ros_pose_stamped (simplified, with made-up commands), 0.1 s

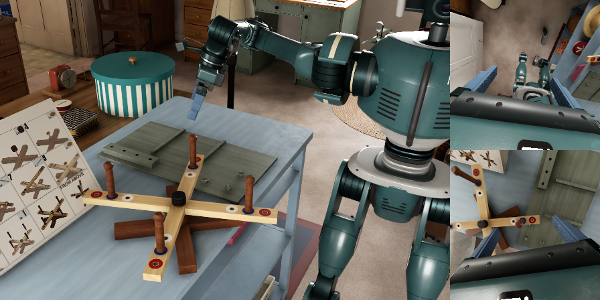R 230 -529 1103, 15 -31 -94, -90 -43 -1, 110. L 315 157 1264, 0 0 -100, 0 -100 0, 110. Base. Camera 1187 18 1604, -78 -37 -50, -44 90 2
right_pose: {position: {x: 0.2303, y: -0.5291, z: 1.1031}, orientation: {x: 0.832, y: -0.527, z: 0.149, w: 0.090}}
right_gripper: {position: 0.1096}
left_pose: {position: {x: 0.3155, y: 0.1571, z: 1.2642}, orientation: {x: 1.000, y: 0.000, z: 0.000, w: 0.000}}
left_gripper: {position: 0.1100}
base: {forward: 0.0000, left: 0.0000, turn_left: 0.000}

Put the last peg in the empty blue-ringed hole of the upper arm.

right_pose: {position: {x: 0.2232, y: -0.5278, z: 1.1151}, orientation: {x: 0.871, y: -0.460, z: 0.156, w: 0.078}}
left_pose: {position: {x: 0.3155, y: 0.1569, z: 1.2643}, orientation: {x: 1.000, y: 0.000, z: 0.000, w: 0.000}}
